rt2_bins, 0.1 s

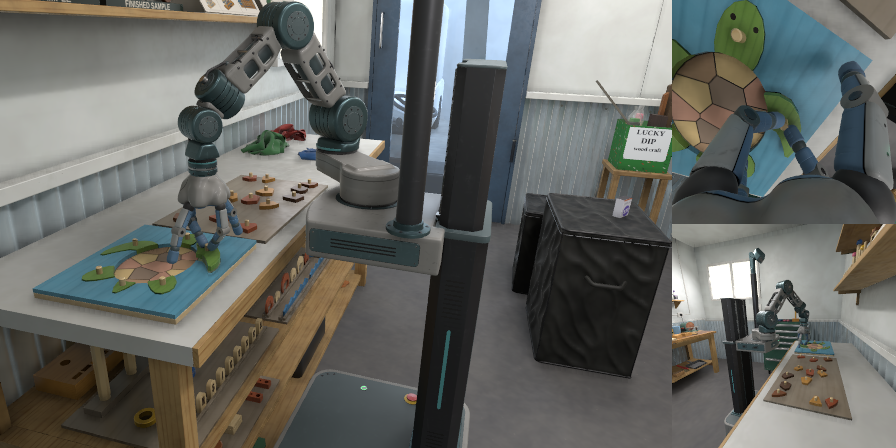R 375 205 859, 0 1 -100, -96 27 0, 6, tips 0 -12 156, 97 0 156, 0 13 156, -98 0 156. Base. Camera -183 1101 1309, 26 -89 -36, -96 -29 3

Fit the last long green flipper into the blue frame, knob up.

0 128 128 126 128 128 128 255 128 128 128 128 128 128 128 128 128 128 128 128 128 128 128
